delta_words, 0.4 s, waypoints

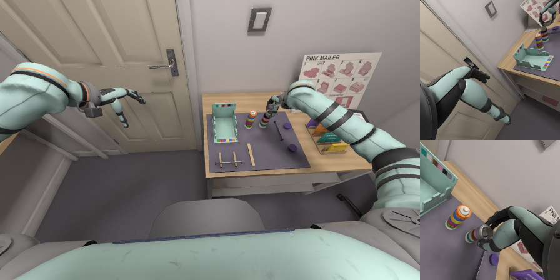R 282 478 456, 0 100 -1, 3 1 100, 31, tips 13 18 104, 20 61 105, 5 61 105. L -243 335 317, 19 98 4, -30 10 -95, 81, tips 13 10 103, 18 -89 104, 3 -90 105. Base. Camera 1434, 0 84 54, 100 0 0

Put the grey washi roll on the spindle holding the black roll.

R right 46 down 4 away 26 tipaway 0 close 14t501510498i499495499m500495499 L right 0 B500500500
